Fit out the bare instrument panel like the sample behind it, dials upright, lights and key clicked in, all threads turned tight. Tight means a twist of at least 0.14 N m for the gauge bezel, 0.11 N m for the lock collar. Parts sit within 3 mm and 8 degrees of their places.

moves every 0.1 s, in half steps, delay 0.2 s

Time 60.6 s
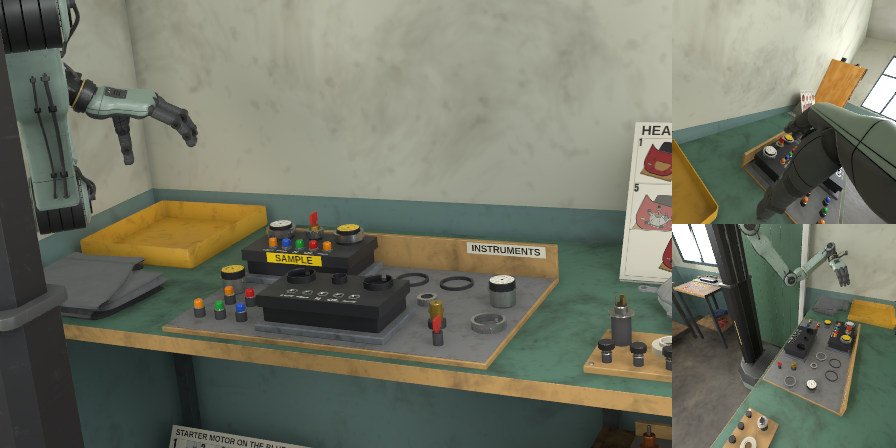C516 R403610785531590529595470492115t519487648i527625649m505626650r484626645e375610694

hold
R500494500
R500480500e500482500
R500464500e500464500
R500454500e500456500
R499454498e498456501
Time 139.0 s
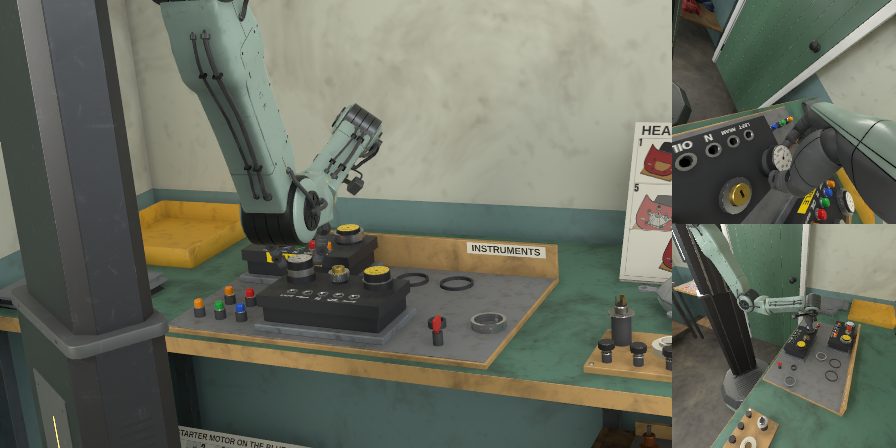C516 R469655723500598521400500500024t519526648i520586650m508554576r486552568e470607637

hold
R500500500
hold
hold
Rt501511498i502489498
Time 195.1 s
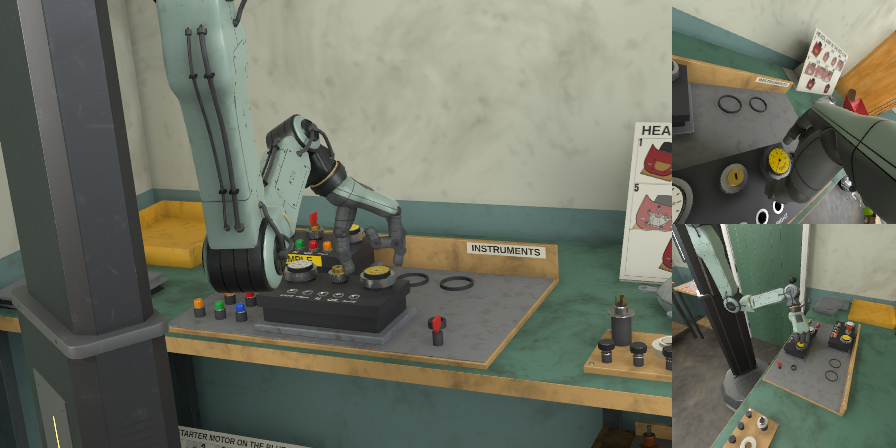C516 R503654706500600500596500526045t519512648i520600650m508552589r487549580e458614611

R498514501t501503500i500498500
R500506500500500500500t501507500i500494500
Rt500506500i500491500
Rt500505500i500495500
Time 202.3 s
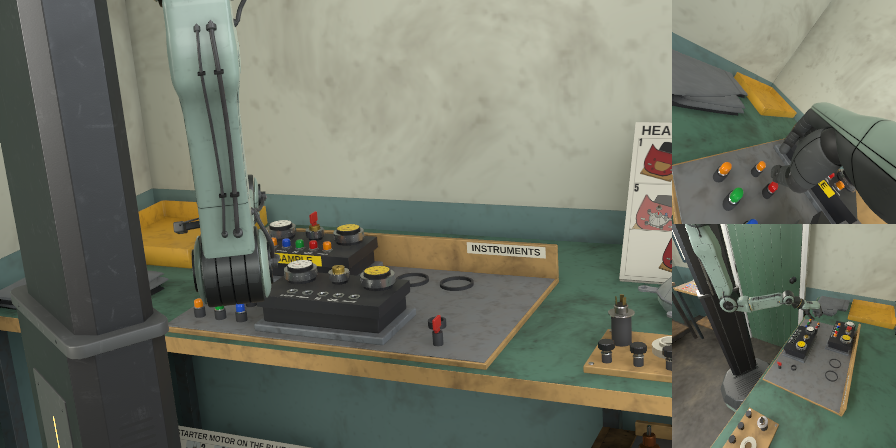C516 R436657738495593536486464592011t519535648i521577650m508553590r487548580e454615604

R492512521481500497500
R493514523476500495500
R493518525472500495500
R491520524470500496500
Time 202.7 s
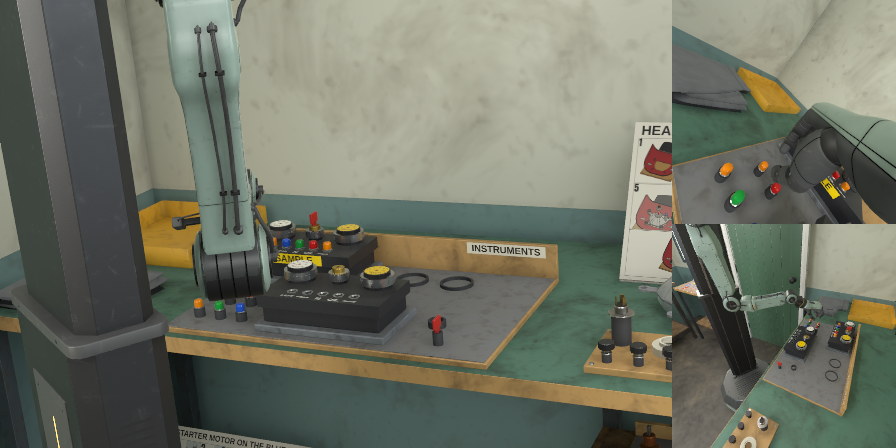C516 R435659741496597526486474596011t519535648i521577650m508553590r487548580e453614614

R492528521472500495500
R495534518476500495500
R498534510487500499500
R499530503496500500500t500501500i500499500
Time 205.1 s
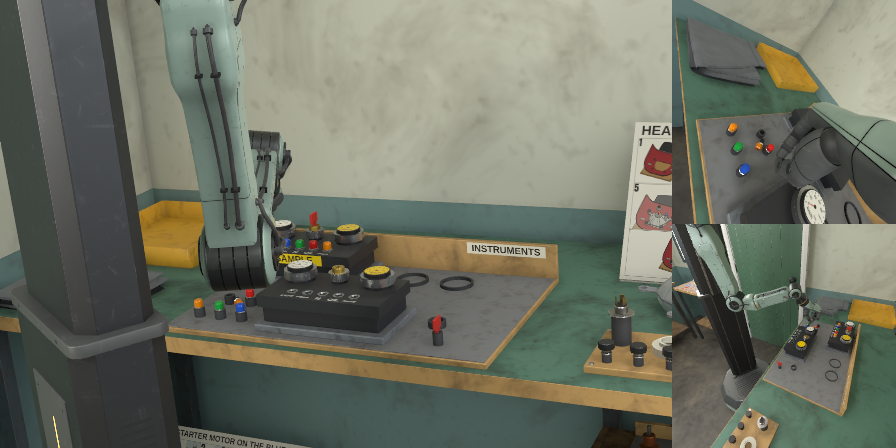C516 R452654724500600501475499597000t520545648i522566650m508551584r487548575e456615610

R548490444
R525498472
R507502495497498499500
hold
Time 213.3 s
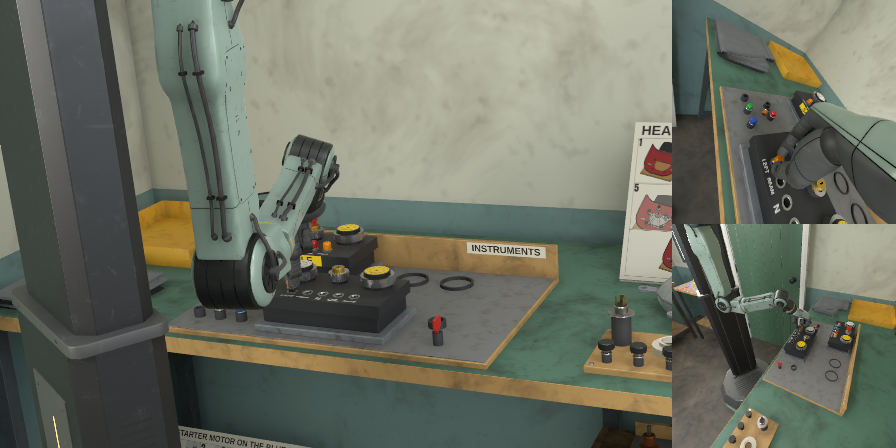C516 R466657708500600500468500595004t520539648i522571651m508554576r487552568e456615600

hold
Rt500497500i499503500
Rt500496500i499504500
hold
R500498500t499502500i500496500m499499514r500496512
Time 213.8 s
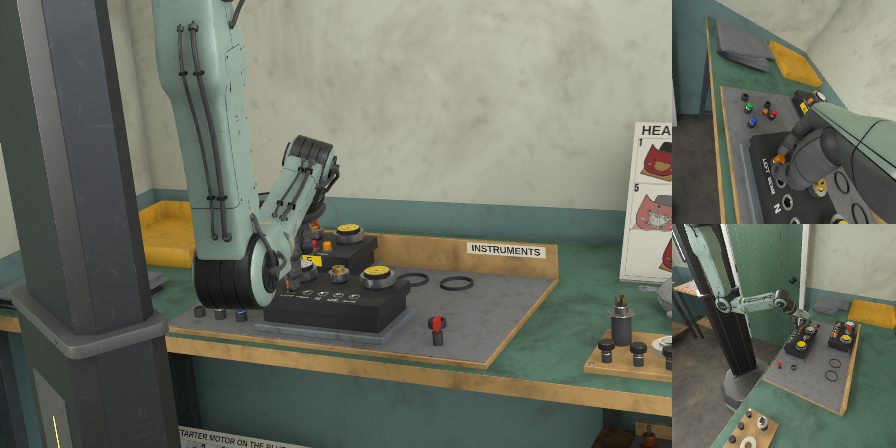C516 R466658708500600500468500595008t520536648i521574651m508554576r487552568e456615600

R500488500t499505500i501493500
R500478500
R500478500t500504500i501493499m500500503
R500484500t500504500i500499499
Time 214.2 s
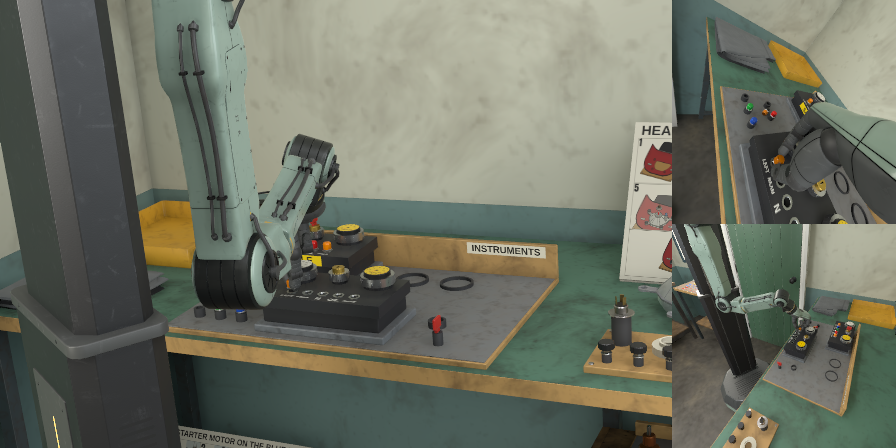C516 R466656708500600500469500595004t519538649i521570651m508553588r487548578e456615601

R500490500t500504500
Rt500504500i500502500
Rt500504500
Rt500504500i500501500
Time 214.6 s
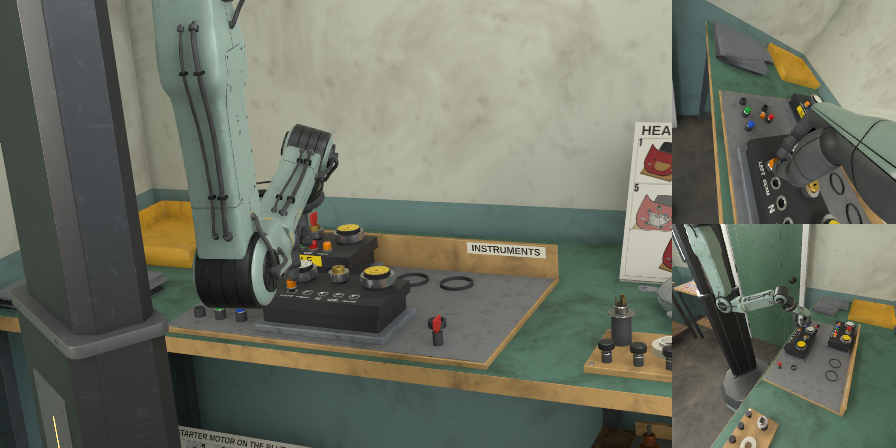C516 R466653708500600500468500595000t520544649i522568650m508552590r487548579e456615601

R500504500t500504500
R500510500t500504500
R500514500t500502499i500498499m500500499
R499514498t500506498i501492498m500500497r500501498
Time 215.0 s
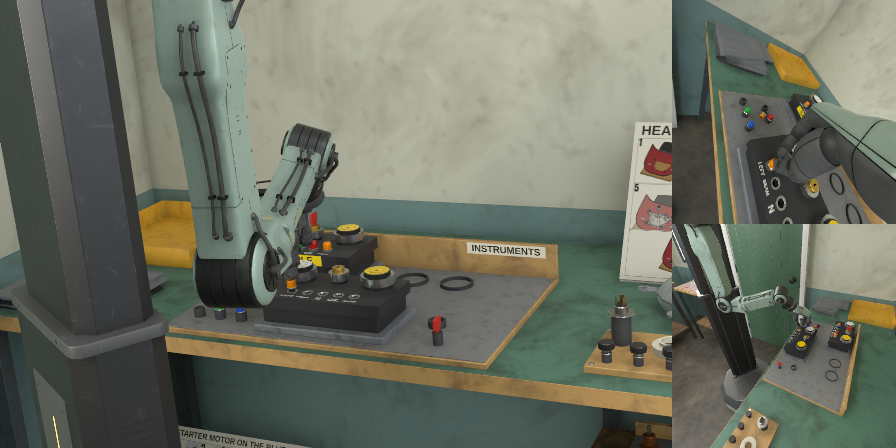C516 R466654708500600500468500595000t520549649i522569650m508552590r487548579e456615601

R499518498t501510496i502488496m500499496r500500496
R499524498t501509497i502490497m500500496
R499528498t501506498i501493498m500500496r500500497
R499532498t501506498i501492497m500500496r500500497
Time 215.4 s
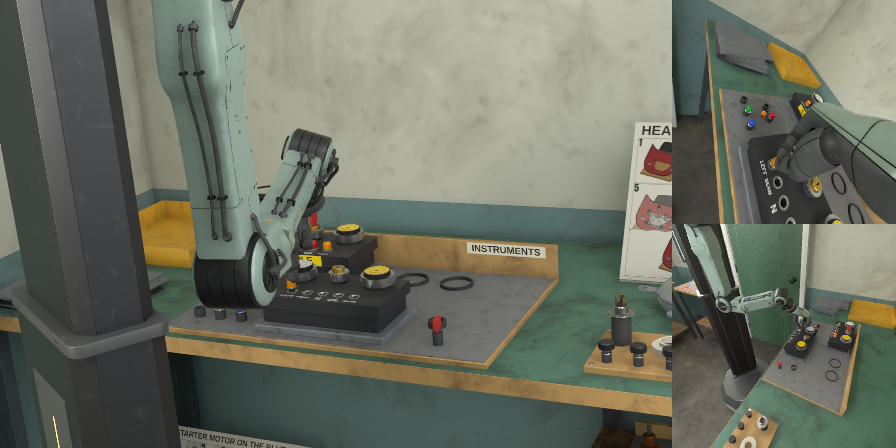C516 R466655708500600501469499595000t519552647i522566649m508552586r487548576e456615601

R499532498t502507498i502490497m500500496r500500497
R499530498t502509497m500500496r500501497
Rm500500496r500501497
Rm500500496r500501497
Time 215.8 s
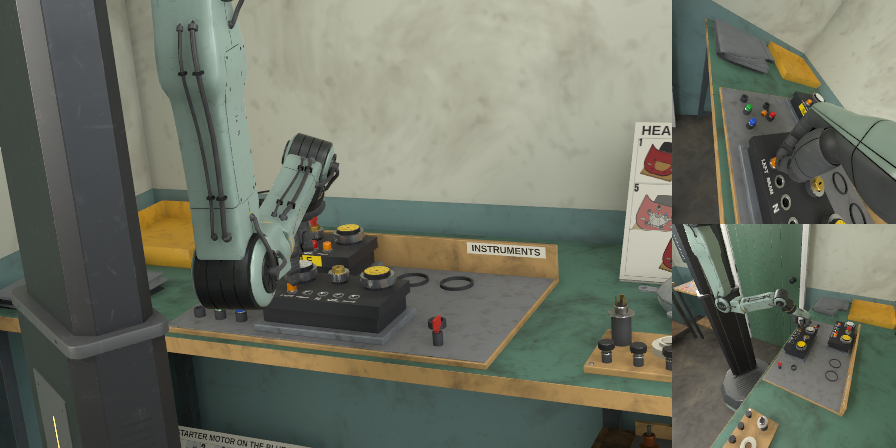C516 R466656708500600501469499595000t519551647i523565649m508552581r487548573e456615600

Rm500501497r500501497
hold
R499526498t502508497m500501499
R500514500t501503499i500496498m500500502r500500502
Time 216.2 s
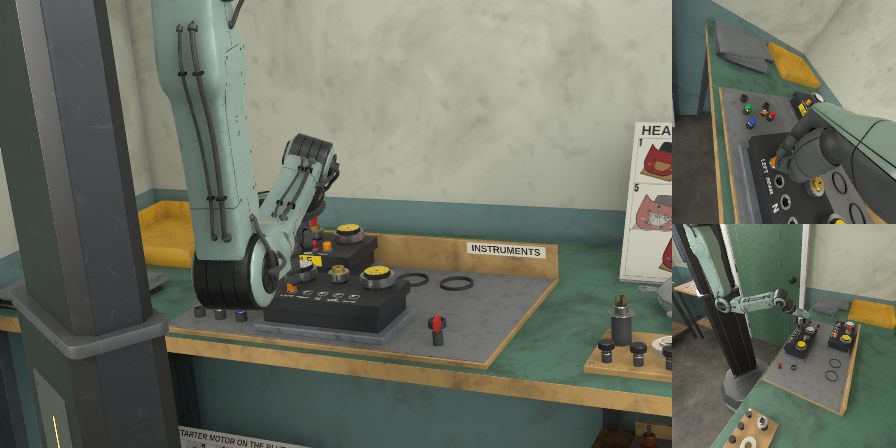C516 R466656708500600501469499595000t519551647i523565649m508553577r487550569e456615600

R500498500t500492501i498506500m500497505r500499506
R497482499500500500500t500485502i498512501m500499511r500500508
R492472501504500500500t500484501i498512501r500499507
R467480505512504502500t500490501m500501506r500499506
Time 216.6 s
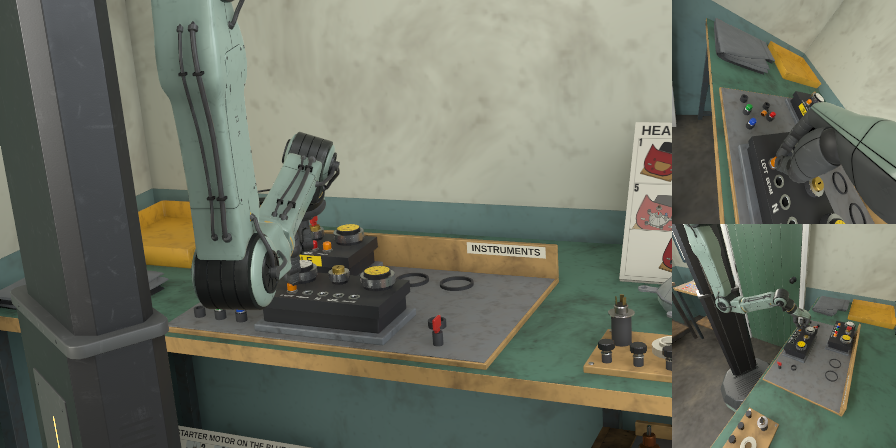C516 R466655708500600500469500595000t519544648i522570649m508551583r487549574e456616600

R446496511521506504500m500500503
R440508513528508503500m500500502
R445512513528508505500
R450514511527508506500t500501500
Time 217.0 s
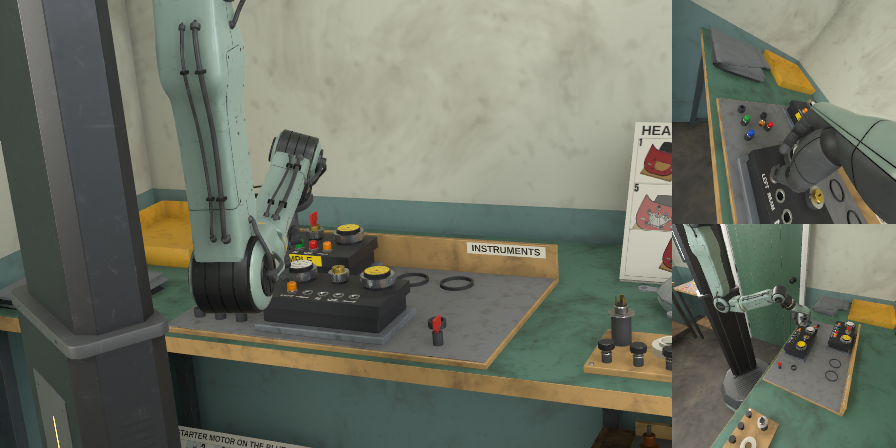C516 R456653711499599514473486595012t519534649i521578650m508552589r487548580e454615593

R456514510522506506500
R464512507517504504500
R472508506512502502500
R482506504505502502500
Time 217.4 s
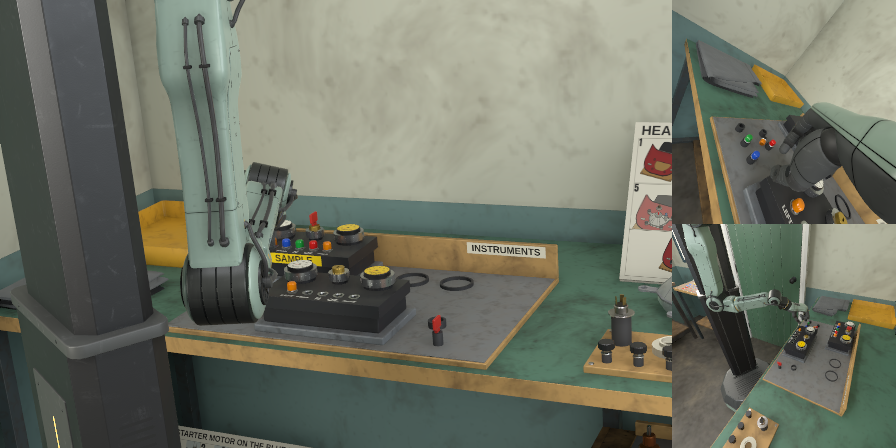C516 R446655714497595530478470593011t519535649i521578650m508552590r487548580e454614584

R491504504503502503500
R495502502503500501500
hold
hold
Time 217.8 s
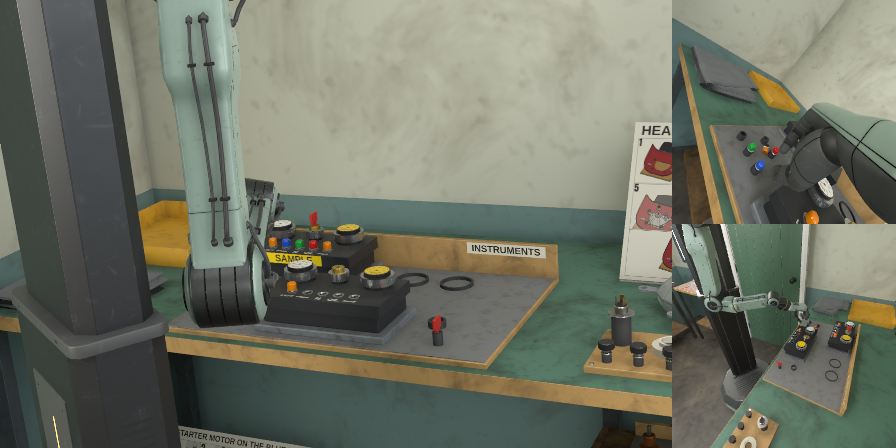C516 R443656715496594533479467592011t519535649i521578650m508552590r487548580e455614583

hold
hold
R497506508496500500500
R496512515488500498500
R494514520481500497500
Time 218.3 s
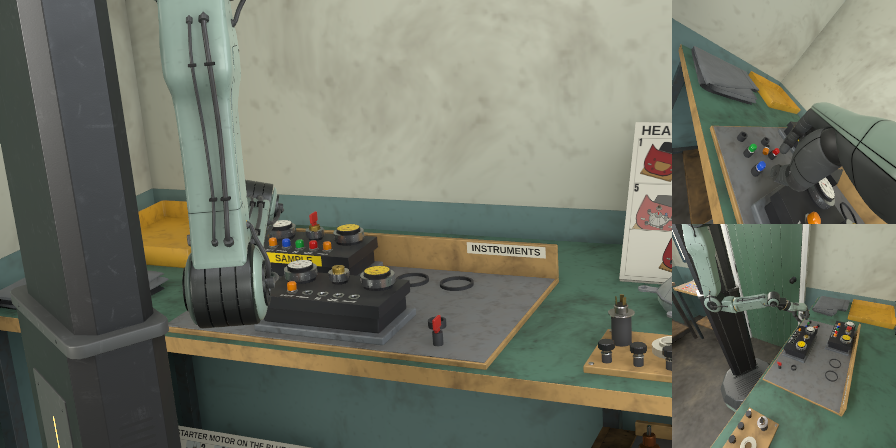C516 R443657716496595531479469593011t519535649i521578650m508552590r487548580e455615584

R493516523477500497500
R493520523473500499500
R492524521472500497500
R493530518474500496500
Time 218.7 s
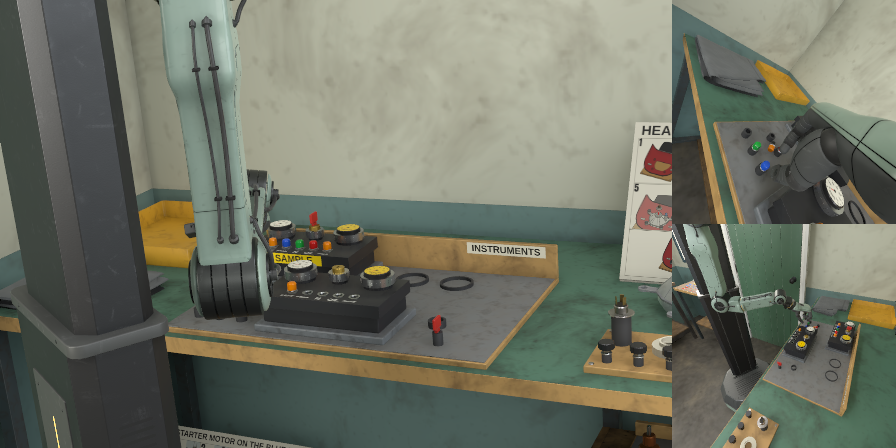C516 R441661719498599515478484596011t519535649i521578650m508552590r487548580e455615597

R495536513480500498500
R499534507488500498500
R499528503t500503500i500499500
R499518498t500506500i500496500
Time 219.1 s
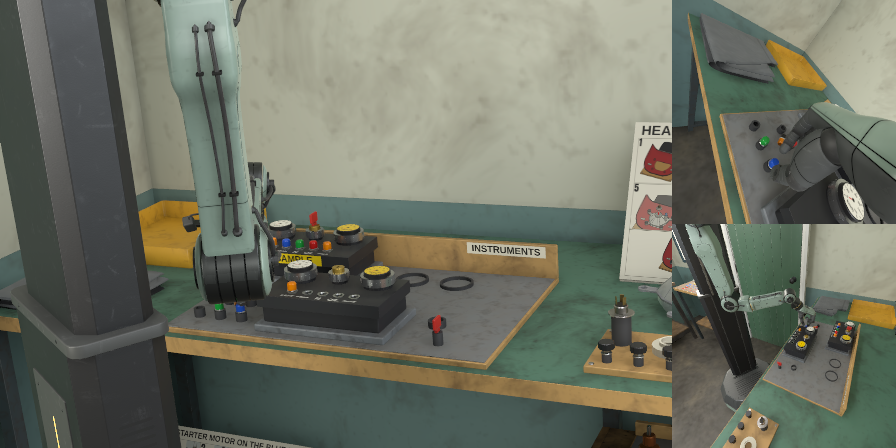C516 R441669722500600500478500598011t519535649i521578650m508552590r487548580e455615607

R499510498t500506500
R500506500t500506500i500495500
Rt500505500i501495500
Rt500501499i501495500
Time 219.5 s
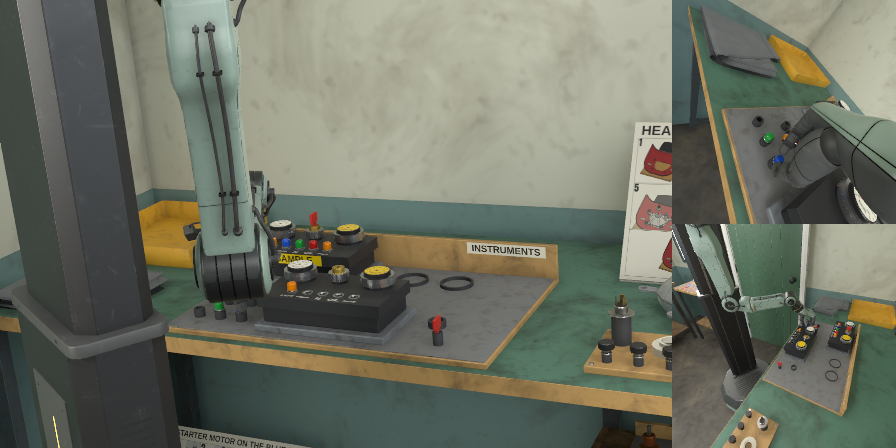C516 R440671722500600500478500598003t519541649i521574650m508552590r487548580e455615607

Rt500504498i500497499r500500499
Rt501509497i501494498m500500497r500500497
Rt501514496i501490496m500499496r500500496
Rr500500496
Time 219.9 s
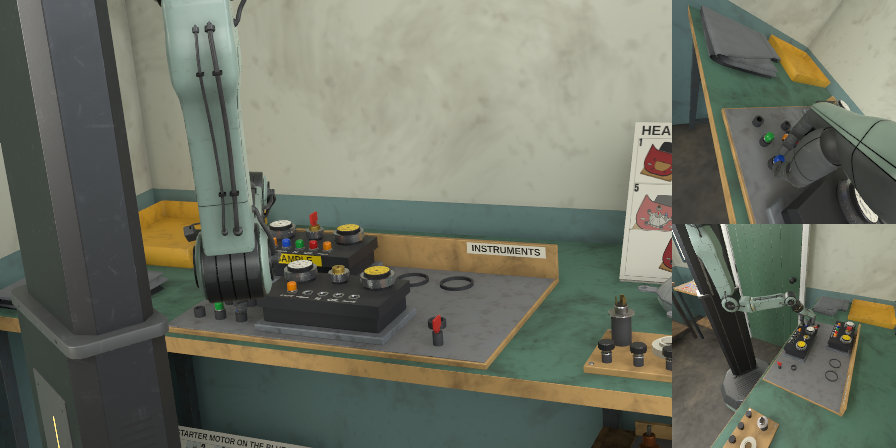C516 R440671722500600500478500598001t519542649i521572650m508552589r487548579e455615607

R500494500m500500496r500500496
R502482499t502511497i502489497m500500496r500500497
R505462498m500500496r500500497
R512446493m500500496r500501497
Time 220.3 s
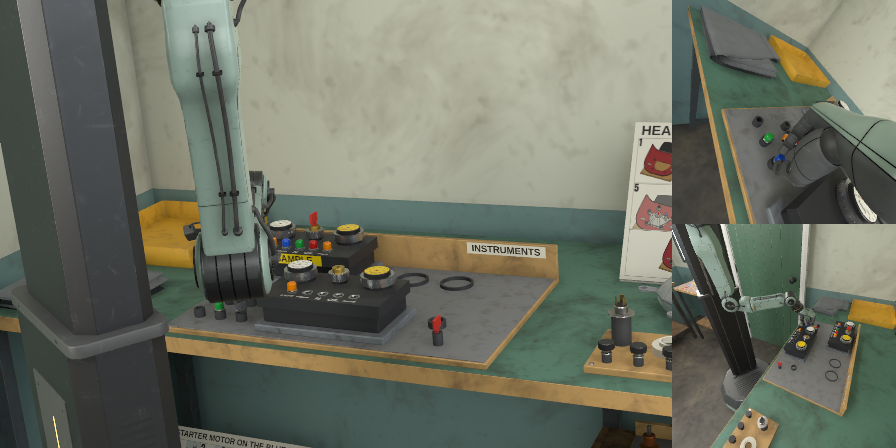C516 R441668722500600500478500598000t519543648i521572650m508552583r487549573e455615607

R533436481500502500500
R555432472498504501500m500500496r500501497
R569436463498506501500
R577446457m500501497r500501497
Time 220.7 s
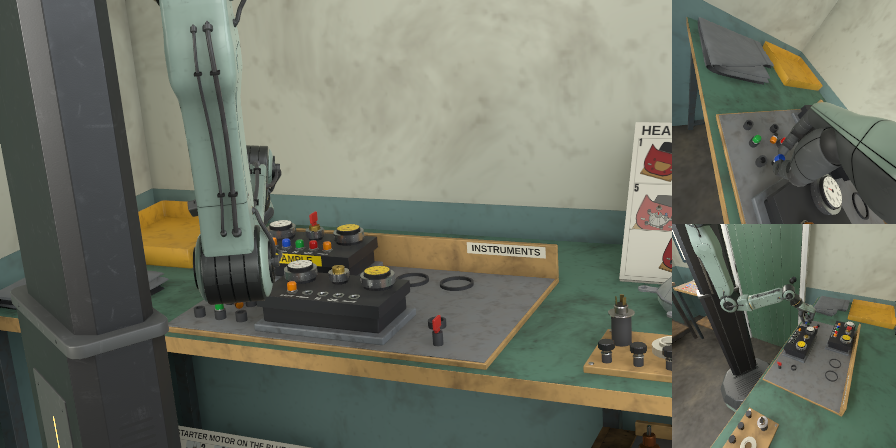C516 R447656718500600500480499598000t519543648i522572650m508552579r487550570e455615605

R583462455499504498500
R584474457499506498500
R571500463
R553524472497502499500
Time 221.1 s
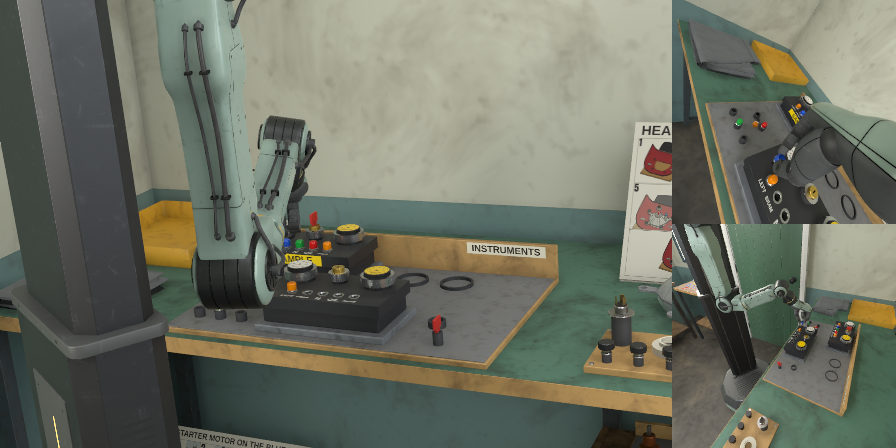C516 R465647708500600501483499599001t519543648i522572650m508553576r487551568e455615599

R529530485
R509526496
R502516499
R500508500
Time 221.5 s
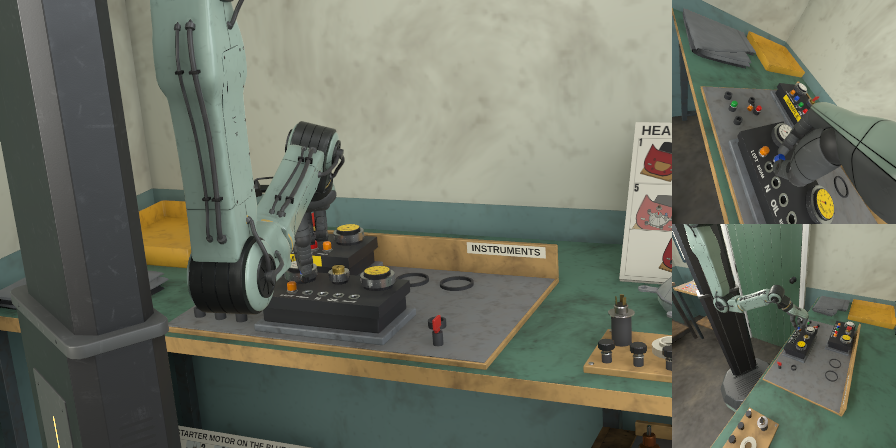C516 R472652705500600500484500599001t519543648i522572650m508553576r487551567e455615597

hold
hold
hold
hold
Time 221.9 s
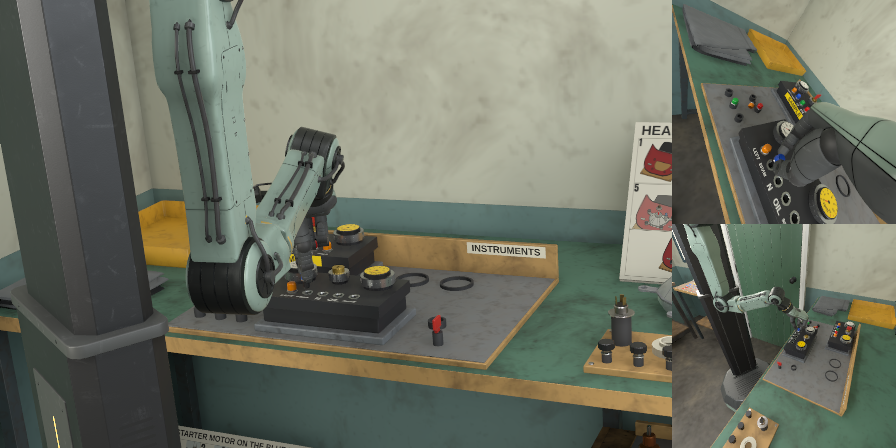C516 R472653705500600500484500599001t519543648i522572650m508553576r487551567e454615597

hold
R502504499t503514496i502485495m500501499r500501500
R502510499t503515495i502484494
R501516497t503516495i502483494
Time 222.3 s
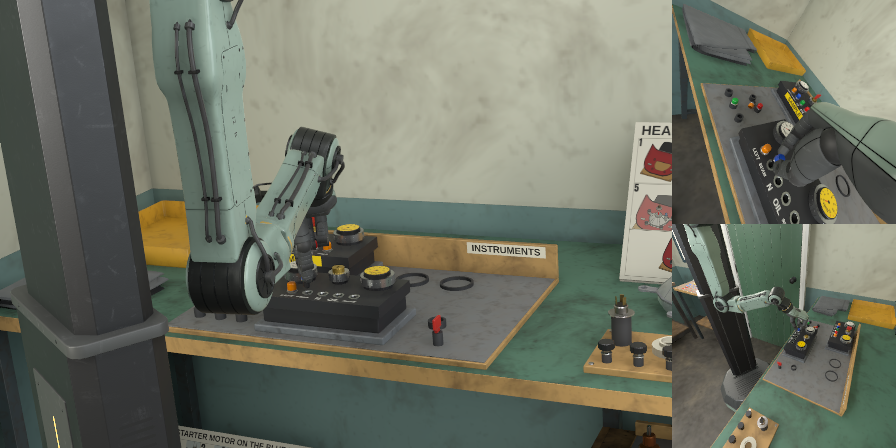C516 R472653705500600500484500599001t519543648i522572650m508553576r487551567e454615596

R499518498t503516495
R500518500
R500518500
R500516500
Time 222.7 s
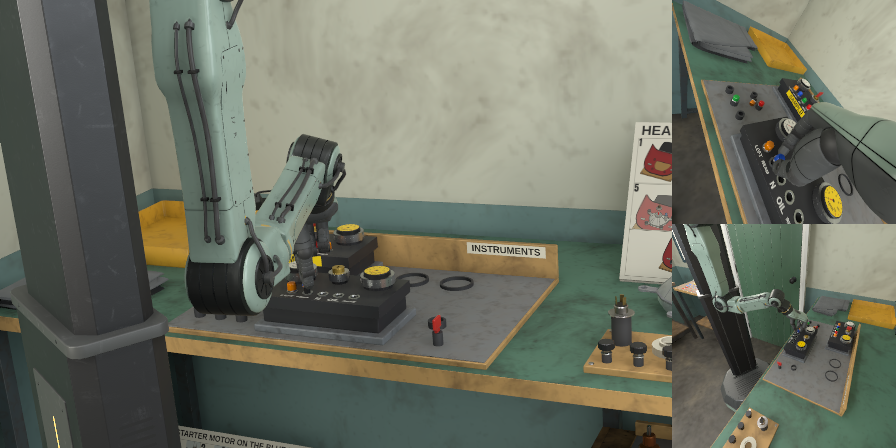C516 R473657704500600500484500599001t520543649i521572650m508554576r487551567e454615596

R499512498t501512496i502488496
R499504498t500504499i500496499
R499502498t500499500i500501500
R499500498
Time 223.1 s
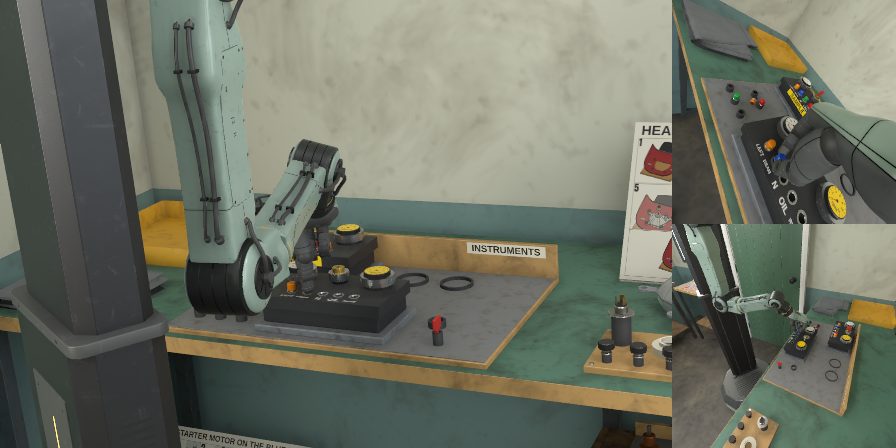C516 R472658704500600500484500599002t520542649i521573650m508554576r487551567e454615595

R500500500t500499500
Ri500500499
Rt500497500i499502500
Rt500496500i499504500
hold
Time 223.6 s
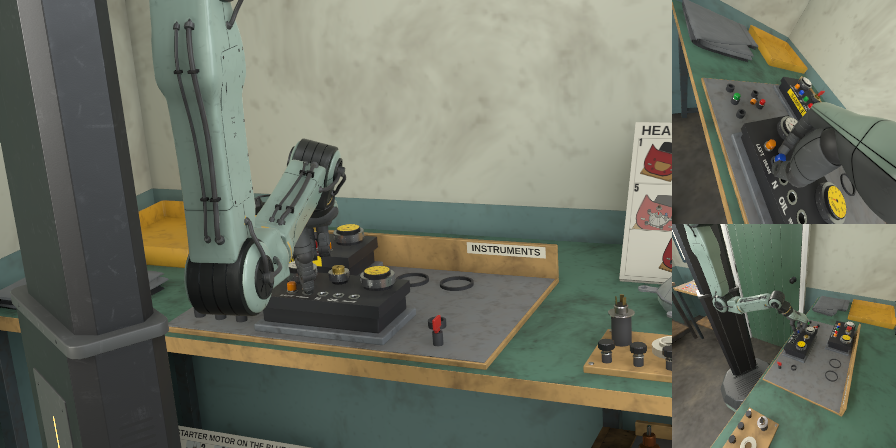C516 R472658704500600500484500599005t520540649i521574650m508554576r487551567e454615596

R500496500t499503500i500499500m500498514r500497512
R500488500t500506500i501496500
R500480500
R500478500t500505500i500495500r500500503
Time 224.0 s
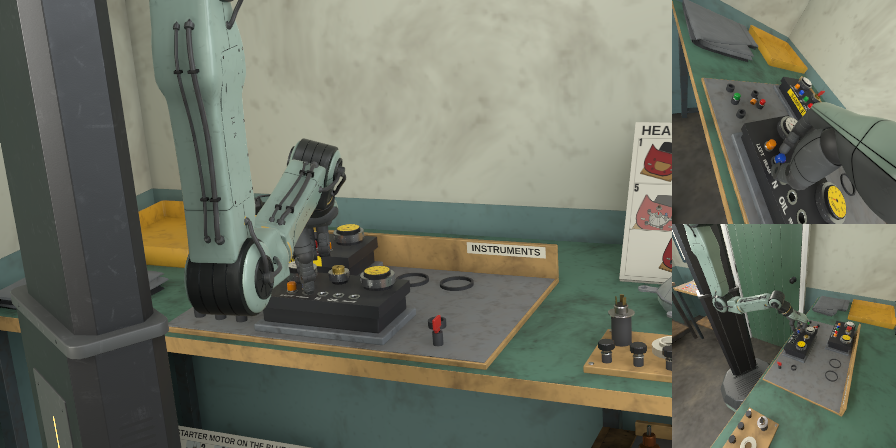C516 R472657704500600500484500599006t520539649i521576650m508552583r487549574e454615596

R500482500t500505500i500496500
R500490500t499505500i500496500
R500496500t500505500i501495500
Rt500504500
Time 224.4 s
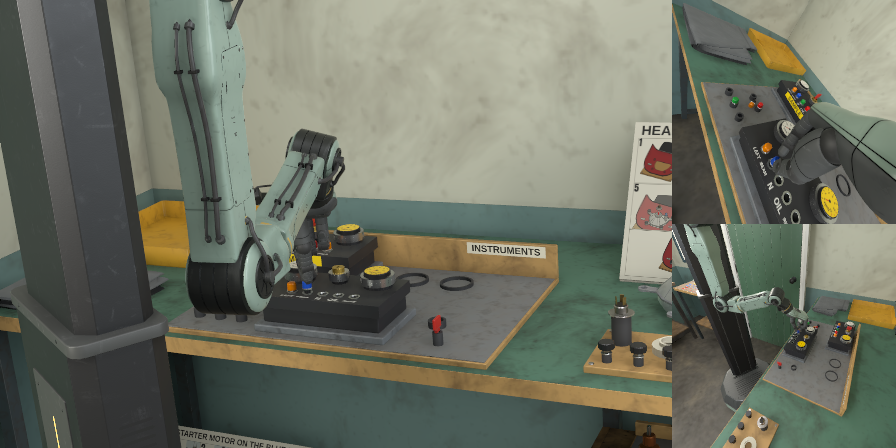C516 R472653704500600500484500599000t520546649i521571650m508552589r487548580e454615596

R500502500i501495500
R500506500i500495500
R500508500t500503499i500498499
R500512500t501507498i501494498m500500498r500500498
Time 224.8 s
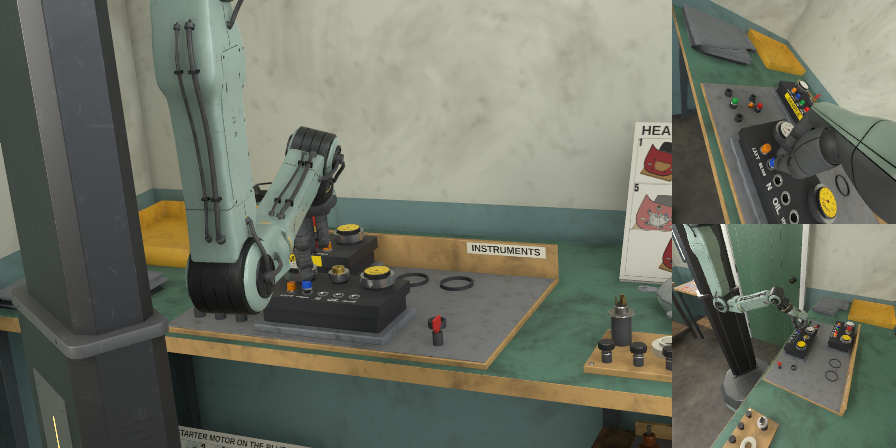C516 R472653704500600500484500599000t520549649i522566651m508552589r487548580e454615596

R500514500t500505498i500496498m500500497r500500497
R501518497t501509497i502492497m500500496r500500496
R501526497t501514495i502487495m500500496r500500496
R499530498m500500496r500500497
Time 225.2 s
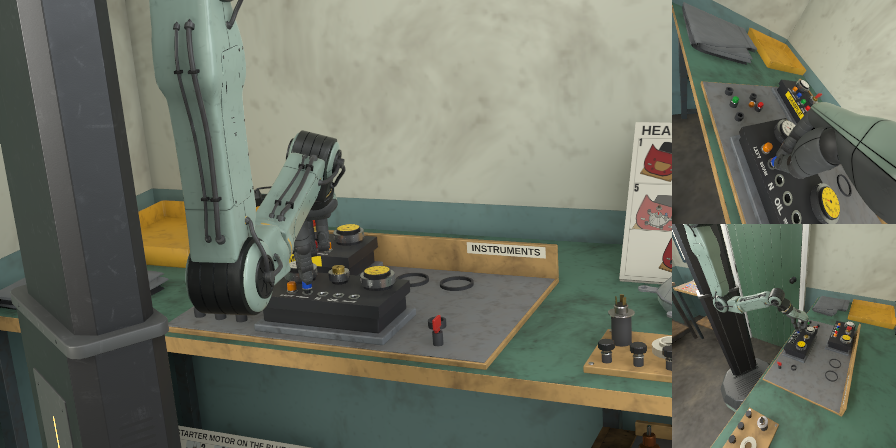C516 R473655705500600501484499599000t519550649i522565650m508552586r487548577e454615596

R498534496m500500496r500500497
R498536496m500500496r500501497
R498538496
R498540496m500500496r500501497
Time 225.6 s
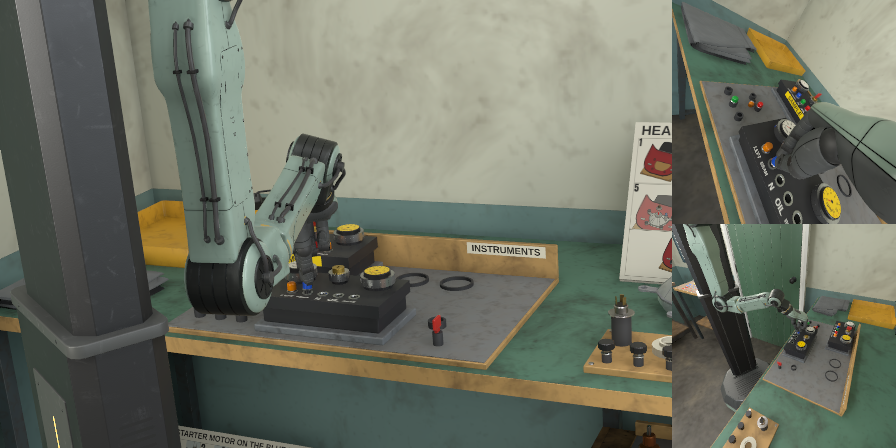C516 R473655705500600502484498599000t519551648i522565650m508552581r487549572e454615596

hold
Rm500501497r500501497
hold
hold
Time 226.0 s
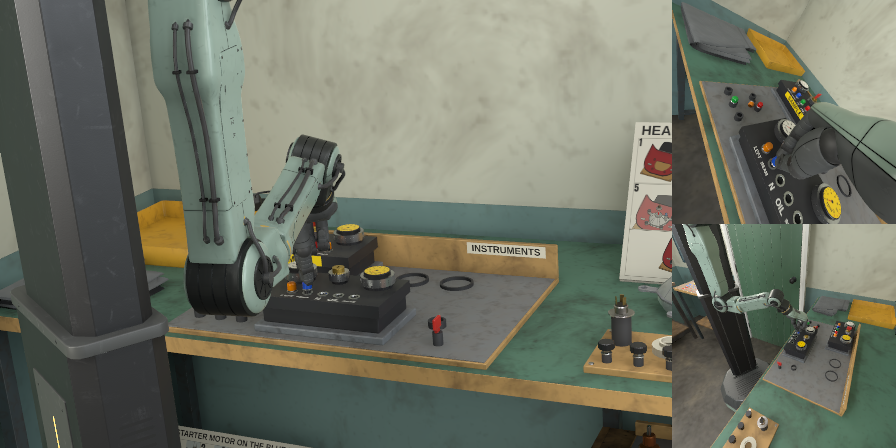C516 R472655705500600502485498599000t519551648i522565650m508552578r487550570e454615596

R500540496m500501499r500501499
R499540494
hold
R500542491
hold
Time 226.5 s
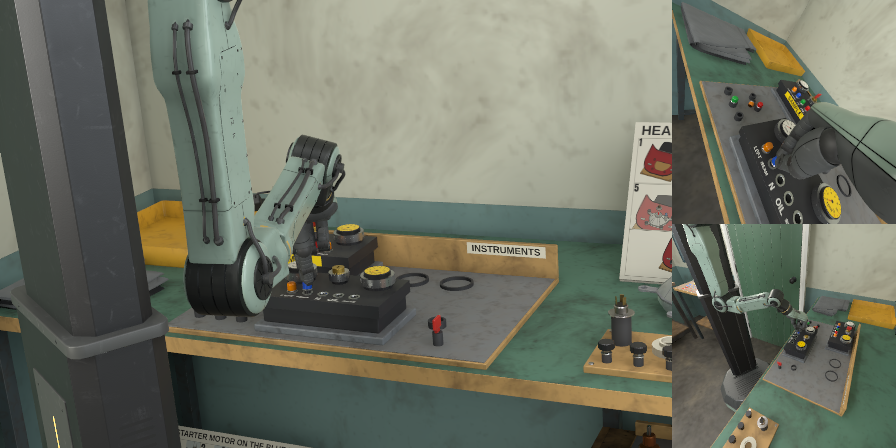C516 R472655705500600502485498599000t519552648i522566650m508554576r487551567e454615595

R500542489
Rt502515496
R501536493
hold
